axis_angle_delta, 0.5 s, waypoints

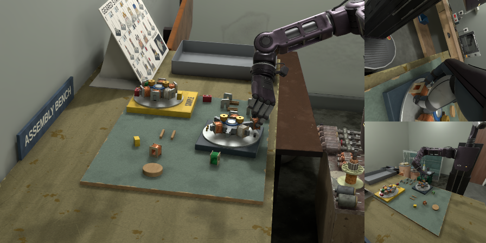R 359 -305 63, 32 17 -93, -46 89 1, 11, tips 15 22 104, 13 54 105, 6 38 53, -9 36 47, -19 36 43. Base. Camera 245 1136 734, 19 -88 -43, -97 -22 3

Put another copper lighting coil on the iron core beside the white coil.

position: 1.2 0.5 0.0; gripper: 0.0; thumb: 0.0 1.6 -0.5; index: 0.2 -1.5 -0.5; middle: 0.0 0.0 0.1; ring: 0.0 0.0 0.0; little: 0.0 0.0 0.0
base: 0.0 0.0 0.0
